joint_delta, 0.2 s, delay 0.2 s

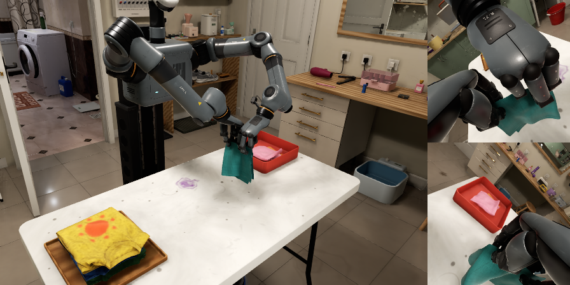R joints 115 52 -133 112 -8 15 95, 468 12 193, 8 -1 -100, 5 100 -1, 0, tips 17 41 122, 24 57 124, 6 57 124, -14 43 56. L joints 97 50 -114 82 -22 44 100, 549 11 196, -4 0 -100, 5 100 -1, 0, tips 18 -43 121, 25 -59 124, 6 -57 123, -14 -43 57. Torso joints 638. Base. Camera 1189 -869 735, -61 67 -43, 73 69 4

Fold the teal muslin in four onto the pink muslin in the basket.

R536489499521508493528500t502515494i499491497m500492496r500500500 L519545497546488506509501t501488495i499509497m500506497r500501501 B500500500
